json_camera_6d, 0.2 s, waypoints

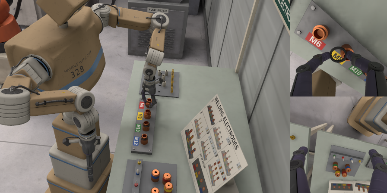R -202 244 1180, -3 75 66, -12 -66 74, 126, tips 0 -74 146, 0 74 147. L 16 37 1702, -4 75 66, 60 55 -58, 31, tips 0 23 146, 0 -24 146. Base. Camera 1245, 4 -75 -66
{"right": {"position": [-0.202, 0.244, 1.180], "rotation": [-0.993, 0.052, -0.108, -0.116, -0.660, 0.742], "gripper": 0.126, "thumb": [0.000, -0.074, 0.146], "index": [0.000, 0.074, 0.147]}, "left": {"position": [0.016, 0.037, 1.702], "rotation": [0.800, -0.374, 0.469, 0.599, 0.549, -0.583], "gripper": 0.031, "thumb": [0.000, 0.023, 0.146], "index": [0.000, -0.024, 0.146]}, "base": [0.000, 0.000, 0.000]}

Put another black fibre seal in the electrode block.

{"right": {"position": [-0.202, 0.244, 1.180], "rotation": [-0.993, 0.052, -0.108, -0.115, -0.660, 0.742], "gripper": 0.126, "thumb": [0.000, -0.074, 0.146], "index": [0.000, 0.074, 0.147]}, "left": {"position": [0.014, 0.057, 1.687], "rotation": [0.800, -0.373, 0.469, 0.598, 0.545, -0.587], "gripper": 0.016, "thumb": [0.000, 0.009, 0.141], "index": [0.000, -0.002, 0.138]}, "base": [0.000, 0.000, 0.000]}
